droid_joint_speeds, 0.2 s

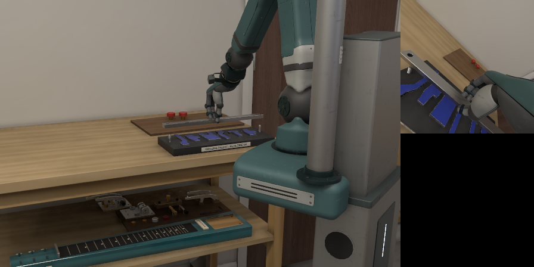R joints 29 4 138 0 1, 442 -197 89, 3 0 -100, 86 -51 2, 16, tips 15 31 124, 23 62 125, 7 62 125. Torso joints 581. Base. Camera -416 1090 454, 56 -79 -26, -81 -58 1

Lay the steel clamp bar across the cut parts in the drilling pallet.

[0.04, 0.15, 0.09, -0.29, -0.03, 0.99, 0.000, 0.000, 0.000, 0.000, 0.000, 0.000, 0.000, 0.000, 0.000, 0.000, 0.000, 0.000, 0.00]
